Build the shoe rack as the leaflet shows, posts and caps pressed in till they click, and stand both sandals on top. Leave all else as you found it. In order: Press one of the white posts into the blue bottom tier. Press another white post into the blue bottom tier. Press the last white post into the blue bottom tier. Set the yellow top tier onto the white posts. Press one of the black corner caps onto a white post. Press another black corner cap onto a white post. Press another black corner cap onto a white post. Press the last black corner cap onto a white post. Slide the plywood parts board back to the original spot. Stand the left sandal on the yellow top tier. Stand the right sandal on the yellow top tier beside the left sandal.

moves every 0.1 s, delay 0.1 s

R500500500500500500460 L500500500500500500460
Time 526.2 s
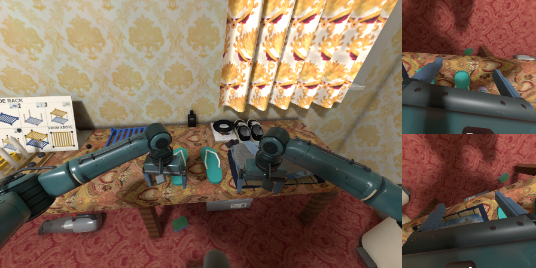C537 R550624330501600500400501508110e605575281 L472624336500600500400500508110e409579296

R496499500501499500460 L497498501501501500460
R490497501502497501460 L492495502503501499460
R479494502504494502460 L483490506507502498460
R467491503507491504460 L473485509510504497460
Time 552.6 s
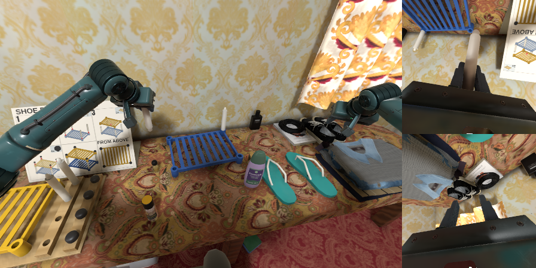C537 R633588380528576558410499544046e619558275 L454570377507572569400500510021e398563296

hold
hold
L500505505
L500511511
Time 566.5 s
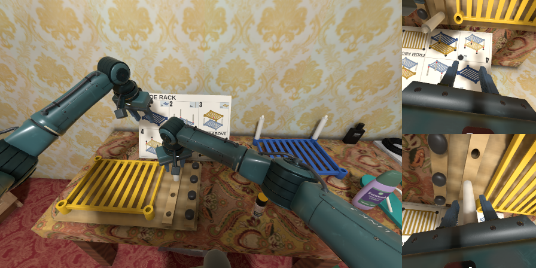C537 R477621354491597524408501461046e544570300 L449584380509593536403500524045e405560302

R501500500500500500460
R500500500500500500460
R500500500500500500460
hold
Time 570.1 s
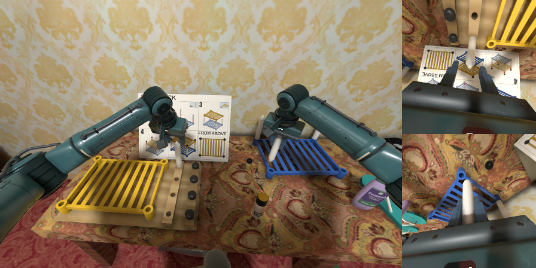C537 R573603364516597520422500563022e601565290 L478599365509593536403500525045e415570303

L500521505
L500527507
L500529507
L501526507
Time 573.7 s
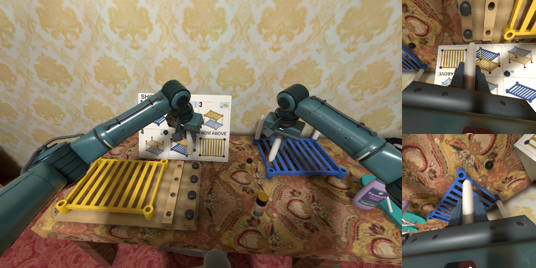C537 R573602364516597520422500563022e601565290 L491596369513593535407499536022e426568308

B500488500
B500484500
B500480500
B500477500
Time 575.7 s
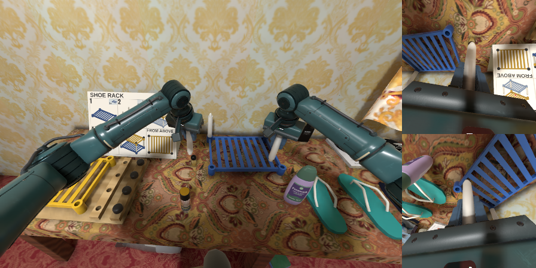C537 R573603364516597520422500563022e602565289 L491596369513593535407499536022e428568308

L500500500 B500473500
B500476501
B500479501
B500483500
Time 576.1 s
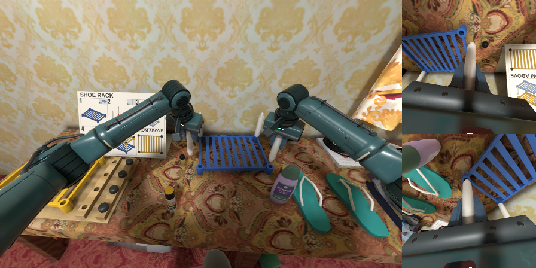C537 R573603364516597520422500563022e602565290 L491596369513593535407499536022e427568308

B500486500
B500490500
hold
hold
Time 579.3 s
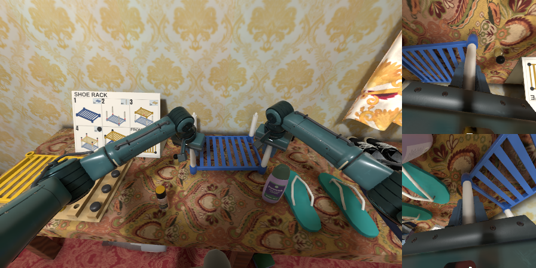C537 R569617367516597520422500563022e596571290 L494615368513593535407500536022e427577305

hold
hold
R500502500 L500503500
R500505500 L500506500
R500508500 L500508500
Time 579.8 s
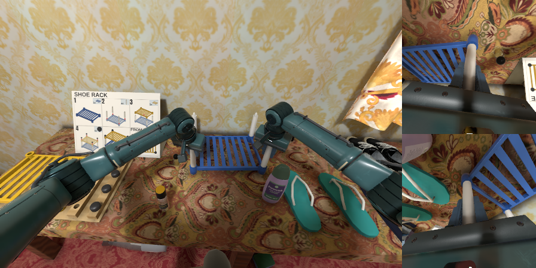C537 R569618367516597520422500563022e596571290 L494616368513593535407500536022e427577305

R500509500 L500509500
R500511500 L500511500500500500500
R500513500 L500513500
L500514500
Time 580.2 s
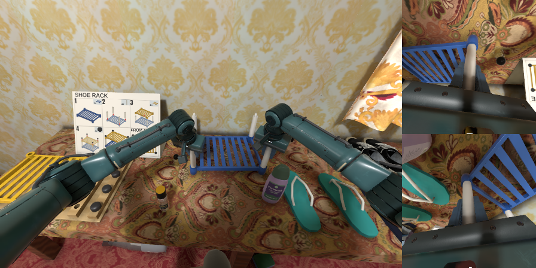C537 R570618368517596520422500563022e595571291 L494617369514593535407500536022e428578305

R500513500 L500513500
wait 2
R500506500 L500507500
R500501500500500500524 L500502500500500500524
R500500500 L500500500
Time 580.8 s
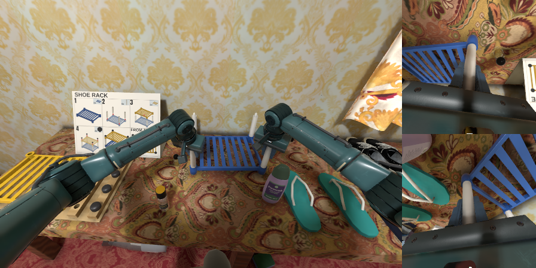C537 R569618367517597520422501563024e595571291 L494617368513593535407500536027e427577304

hold
hold
hold
hold
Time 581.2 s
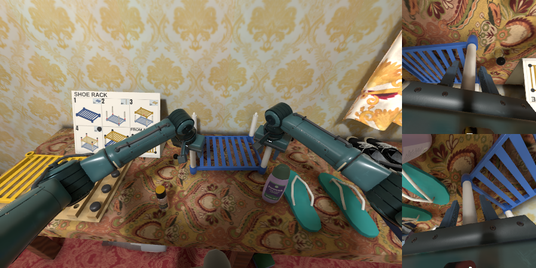C537 R569618367516597520422500563046e595571290 L494616368513593535407500536046e427577304

R500499500 L500499500
R500495499 L500494499
R499488498 L499486497
R498476497 L498473494
R497466496e505485503 L496462492500500500508e493483506
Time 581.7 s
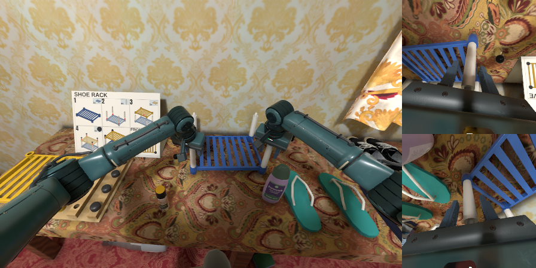C537 R569613366516596520422500563046e596570291 L494610367514593535407500536046e426576305

R498457492e507481503 L496452492
R502455487 L494451493500499500500
R510459478 L479466493502498500500
R519467470 L460486494503497499500
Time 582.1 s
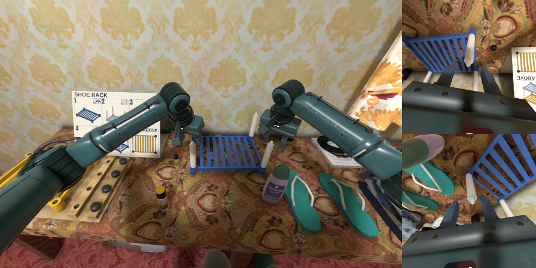C537 R570595361516596521422500563046e601563290 L489592363513592537406499535054e422568307

R525476464e536485476 L448501494503497499500
R528483462e541476470 L446508494503497499500
R527491462499500500500e536483468 L445510494503497500500
R523497466e527492471 L444510494503497500500
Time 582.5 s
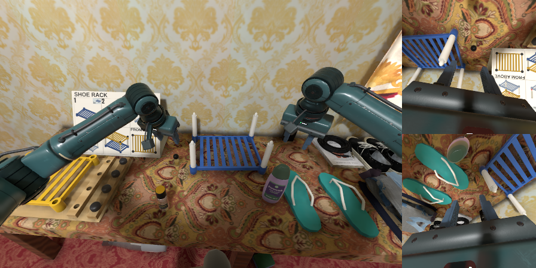C537 R581587346517596521422500563046e616556279 L467594361513590542405499530054e403570297

R517501476 L444510494503497499500
R510501485 L445510494504497499500
R504501493 L445509494504497499500
L445509493503497500500
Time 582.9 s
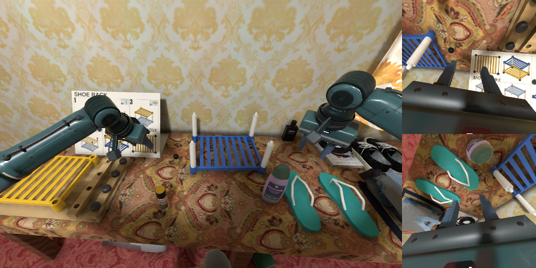C537 R586587338516597520422500563046e622555272 L444598358512587547404499526054e386569281

L444509493503497500500
L445510494503497499500
L444510494503497499500
L444509493504497499500
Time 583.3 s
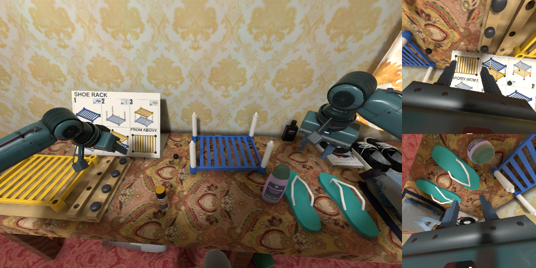C537 R586587338516597520422500563046e622555272 L421602355511585552403499522054e374561264

L444508493504497500500
L445509493503497500500
L445509493503497499500
L445509493504497499500
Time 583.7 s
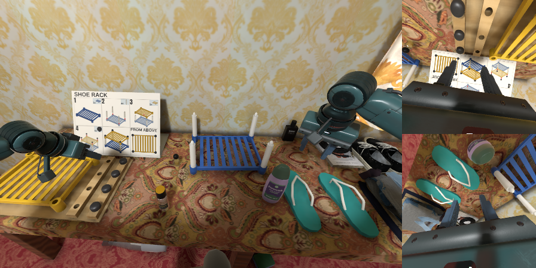C537 R586587338516597520422500563046e622555272 L398606353510582556402499518054e368550252

L444509493504497500500
L444509493503497500500
L444509493503497500500
L445509493503497499500
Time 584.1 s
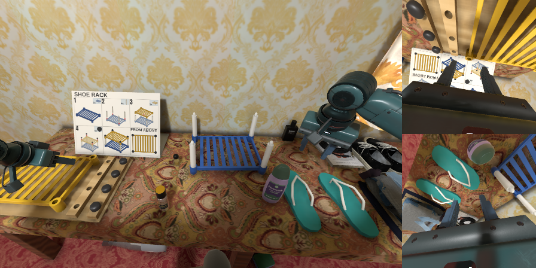C537 R586587338516597520422500563046e622555272 L375609350508579561401499514054e367541246

L444510493503497499500
L445509493504497500500
L450509493503497500500
L457507494503497500500
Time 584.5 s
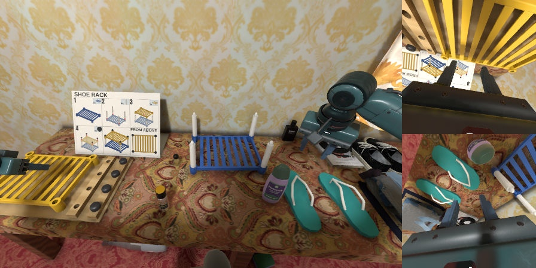C537 R586587338516597520422500563046e622555272 L352613347506576565400500510054e367541245

L468505496
L479503497501499500500
L490502498
hold
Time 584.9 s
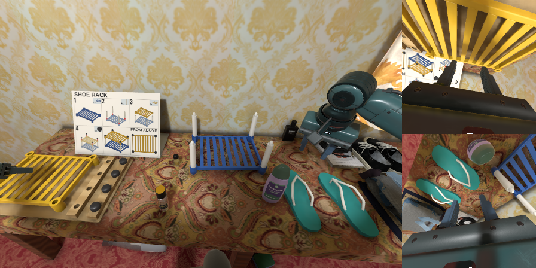C537 R586587338516597520422500563046e622555272 L343615346505575566400500508054e367544246

hold
hold
L501506502
L502514505
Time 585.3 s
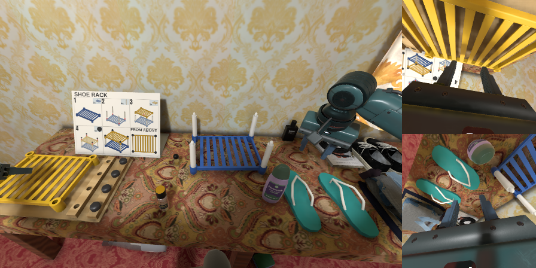C537 R586587338516597520422500563046e622555272 L343615346505575566400500508054e367544247

L503524509
L504530512
L504528512
L503522511501500501500
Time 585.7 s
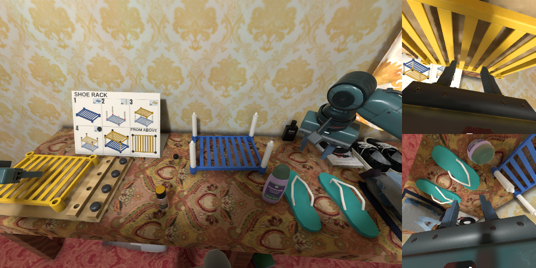C537 R586587338516597520422500563046e622555272 L344626351506575566400500508054e369554252

L501516510e505513512
L501516509
L500513509
L501512507
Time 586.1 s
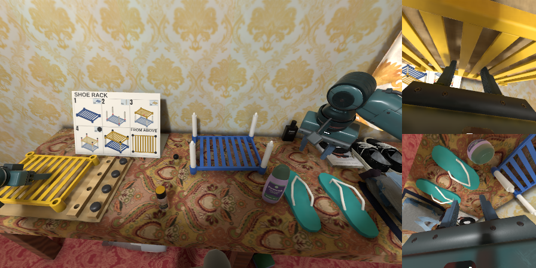C537 R586587338516597520422500563046e622555272 L345633355505574567400500508054e371560257

L501506504
hold
L500501500
L500501500499500500460
L500501500499500500460
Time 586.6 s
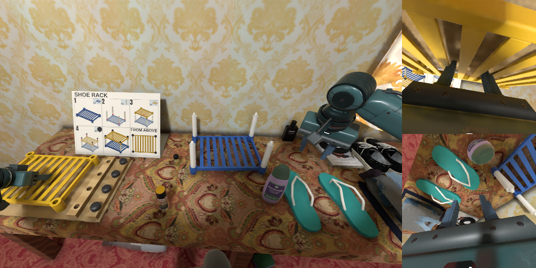C537 R586587338516597520422500563046e622555272 L345634356505574567400500508053e372562258

L501501500500500500460
L500501500500500500490
L500501500500500500490
L500501500500500500490
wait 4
L500495500
L500486500
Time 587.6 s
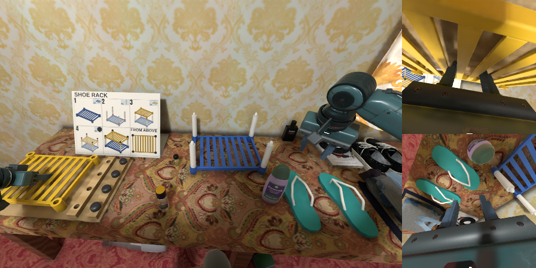C537 R586587338516597520422500563046e622555272 L345634356505574567400499508048e372561258

L500470501
L503459502
L514454504
L527456506
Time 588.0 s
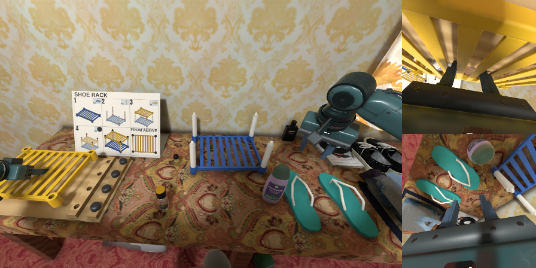C537 R586587338516597520422500563046e622555272 L346622356504575566400499507048e369553254

L537459507501499499500
L541462507
L543463508
L543462508
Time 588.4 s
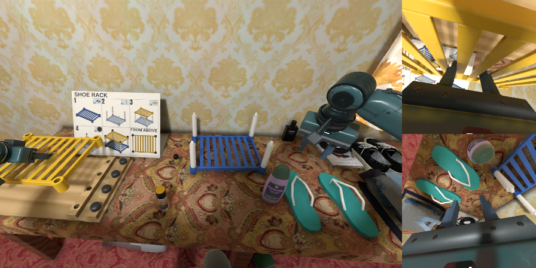C537 R586587338516597520422500563046e622555272 L361606358504574567400499506048e368546249

L543463508
L543463507500499499500
L543464508
L543463508
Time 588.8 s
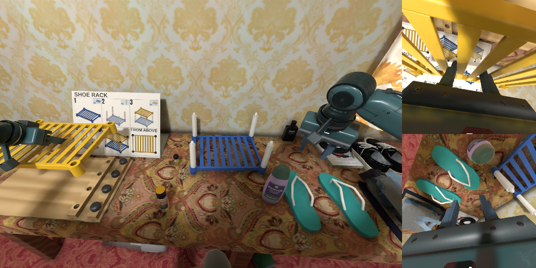C537 R586587338516597520422500563046e622555272 L379590361503575567400499505048e368546251

L543464508
L543463507
L543464507501499499500
L543464508
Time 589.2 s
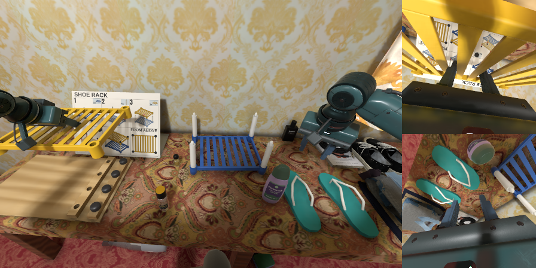C537 R586587338516597520422500563046e622555272 L396575364503574567400499505048e370549259

L545467510e514505536
L547470512500500500500
L548476514
L550481517
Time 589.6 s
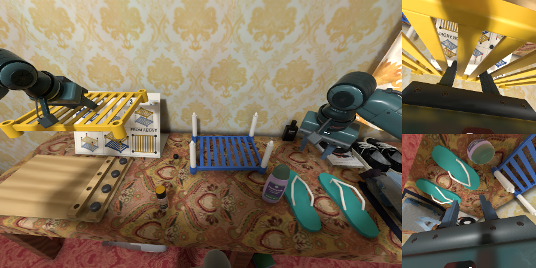C537 R586587338516597520422500563046e622555272 L415562368502574567400500503048e378551276

L550487520500500500500
L551492522
L551497523
L551499524500499500500
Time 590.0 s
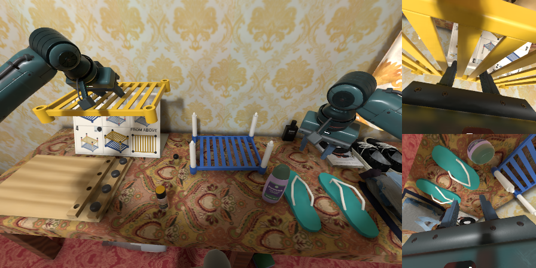C537 R586587338516597520422500563046e622555272 L436557377501575567400500502048e392552294

L550499524e539494531
L551499524
L550499524
L550500524501500499500
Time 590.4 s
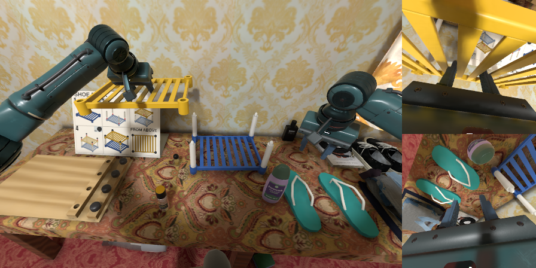C537 R586587338516597520422500563046e622555272 L457557387500575566400500501048e410550306

L546500522
L540499519501500500500
L529499514
L519499509
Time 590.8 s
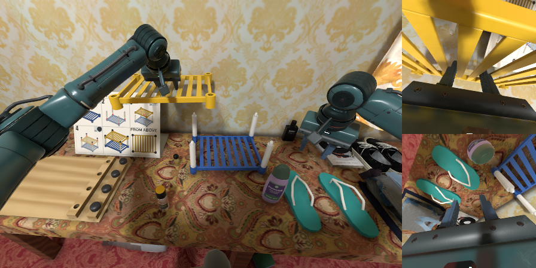C537 R586587338516597520422500563046e622555272 L475557396500575567400500500048e427547312

L508500504
hold
L499499500
hold
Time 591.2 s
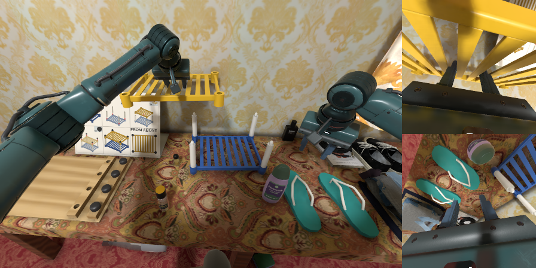C537 R586587338516597520422500563046e622555272 L478557397500574567400500501048e429547313

B500499500
B500497500
B500492500
B500486500
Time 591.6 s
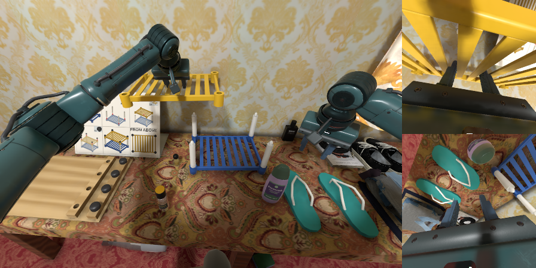C537 R586587338516597520422500563046e622555272 L478557398501574567400500501048e430547313

B500481500
B500476500
L500499500500499500500 B500472500
L501499500 B501468500
